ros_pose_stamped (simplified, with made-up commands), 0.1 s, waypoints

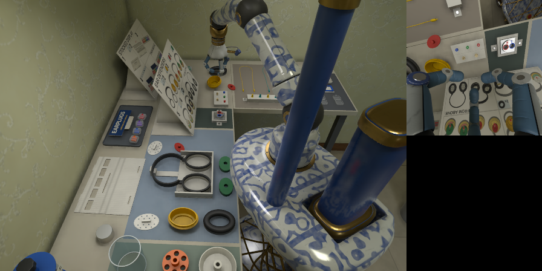R 633 -45 169, -1 -1 -100, -33 94 0, 33, tips 0 -29 133, 19 11 133, -19 11 133. Base. Camera -355 527 843, 65 -32 -69, -45 -89 0
pose: {position: {x: 0.6333, y: -0.0452, z: 0.1693}, orientation: {x: 0.167, y: -0.986, z: 0.002, w: 0.004}}
gripper: {position: 0.0326}
thumb: {thumb_x: 0.0000, thumb_y: -0.0289, thumb_z: 0.1330}
index: {index_x: 0.0191, index_y: 0.0110, index_z: 0.1327}
middle: {middle_x: -0.0191, middle_y: 0.0110, middle_z: 0.1327}
base: {forward: 0.0000, left: 0.0000, turn_left: 0.000}

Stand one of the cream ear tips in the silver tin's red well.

pose: {position: {x: 0.6676, y: -0.0675, z: 0.0770}, orientation: {x: 0.217, y: -0.976, z: 0.001, w: -0.001}}
gripper: {position: 0.0208}
thumb: {thumb_x: 0.0000, thumb_y: -0.0221, thumb_z: 0.1319}
index: {index_x: 0.0142, index_y: 0.0084, index_z: 0.1318}
middle: {middle_x: -0.0142, middle_y: 0.0085, middle_z: 0.1319}
base: {forward: 0.0003, left: -0.0002, turn_left: 0.000}
